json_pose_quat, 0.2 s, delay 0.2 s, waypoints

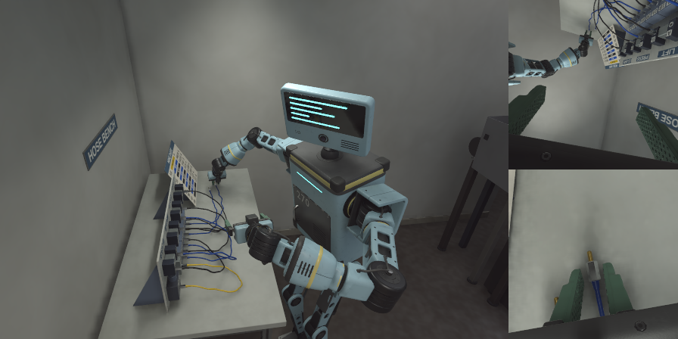R 232 -820 27, -4 -49 -87, -99 10 -1, 25. L 436 106 451, -15 -93 -33, 99 -15 0, 110. Base. Camera 761 833 1085, -38 -78 -49, -90 44 1
{"right": {"position": [0.232, -0.820, 0.027], "rotation": [0.186, 0.647, -0.719, 0.175], "gripper": 0.025}, "left": {"position": [0.436, 0.106, 0.451], "rotation": [0.378, 0.619, 0.529, -0.440], "gripper": 0.110}, "base": [0.000, 0.000, 0.000]}

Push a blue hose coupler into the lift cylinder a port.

{"right": {"position": [0.232, -0.822, 0.016], "rotation": [0.186, 0.647, -0.718, 0.175]}, "left": {"position": [0.437, 0.106, 0.451], "rotation": [0.377, 0.620, 0.530, -0.439]}}
